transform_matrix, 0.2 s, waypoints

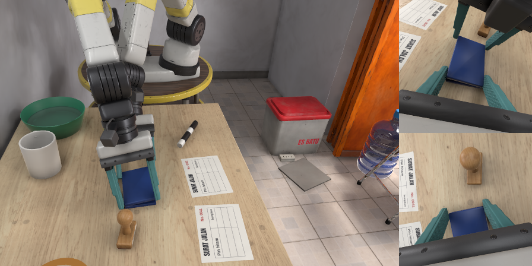R 820 -53 30, 30 17 -94, 7 -99 -15, 70. L 721 -57 18, 75 5 -66, 7 -100 0, 71. Camera 1335 -40 556, -81 18 -56, 18 98 6
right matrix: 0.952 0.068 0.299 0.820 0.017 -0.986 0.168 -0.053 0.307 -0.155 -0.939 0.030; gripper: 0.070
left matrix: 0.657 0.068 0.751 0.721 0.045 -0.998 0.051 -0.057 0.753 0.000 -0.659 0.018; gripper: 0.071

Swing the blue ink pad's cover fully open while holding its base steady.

right matrix: 0.956 0.064 0.288 0.821 -0.068 -0.901 0.427 -0.061 0.287 -0.428 -0.857 0.038; gripper: 0.060
left matrix: 0.652 0.082 0.754 0.721 0.058 -0.997 0.058 -0.059 0.756 0.006 -0.655 0.018; gripper: 0.070
